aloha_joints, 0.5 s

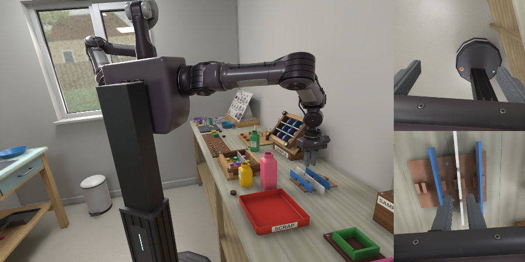R joints 71 96 -98 86 -63 4 50, 303 -605 105, 0 0 -100, -50 86 0, 19. L joints -27 138 40 111 -75 40 144, 443 255 406, 0 0 -100, 0 -100 0, 110. Torso joints 866. Base. Camera -612 -507 552, 86 42 -30, 40 -91 -10
[-0.469, 2.413, 0.704, 1.930, -1.313, 0.690, 2.512, 1.00, 1.239, 1.683, -1.717, 1.493, -1.097, 0.071, 0.869, 0.18, 0.866, 0.000, 0.000, 0.000]

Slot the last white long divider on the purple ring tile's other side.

[-0.468, 2.412, 0.704, 1.931, -1.313, 0.690, 2.512, 1.00, 1.129, 1.574, -1.813, 1.393, -0.892, 0.112, 0.903, 0.18, 0.866, 0.000, 0.000, 0.000]
